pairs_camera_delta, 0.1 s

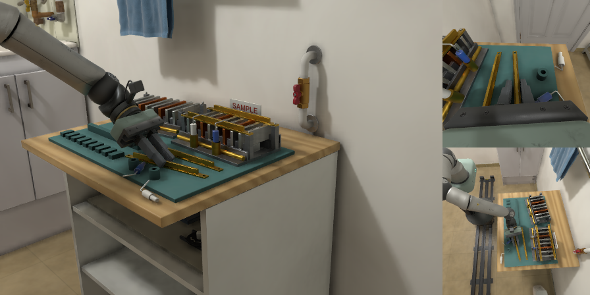R -125 25 1046, 65 72 -23, -58 29 -76, 18. Base. Camera 400, -2 -94 -34

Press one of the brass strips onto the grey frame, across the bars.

position x=+0 y=+0 z=+0 grip=-18 | base forward=+0 left=+0 turn_left=+0.0
